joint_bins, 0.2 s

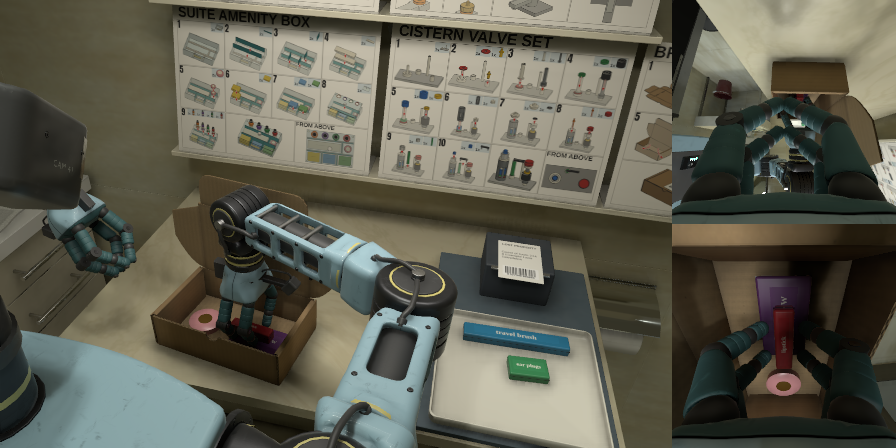R joints 84 13 -87 79 -96 90 74, 495 -2 34, 0 0 -100, -99 14 0, 30, tips 18 -23 131, 19 23 131, -19 23 131, -19 -23 131. L joints 109 62 -115 90 -36 73 8, 481 207 133, -11 -69 -71, 99 -15 -1, 0, tips 18 6 130, 19 -7 130, -19 -6 130, -19 7 130. Torso joints 658. Base. Camera -146 -289 690, 82 18 -55, 24 -97 2

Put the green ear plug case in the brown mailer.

137 128 134 129 135 138 128 76 128 126 128 128 131 127 128 131 128 128 125 128 128 128 128 128 128 128 128 0 128 128 128 128 128 128 128 128 128 128 128 128 128 128 128 128
